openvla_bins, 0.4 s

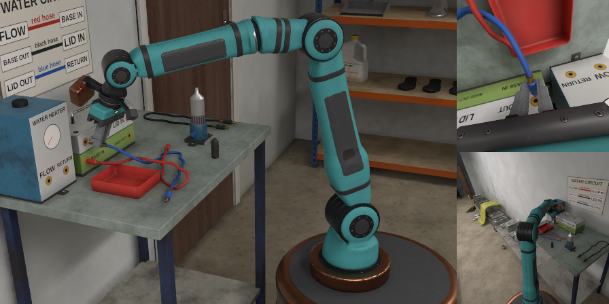R -354 -28 1723, -32 84 43, -41 29 -87, 14. Camera 721, -2 -93 -38

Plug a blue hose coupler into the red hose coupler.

126 127 131 128 128 128 0
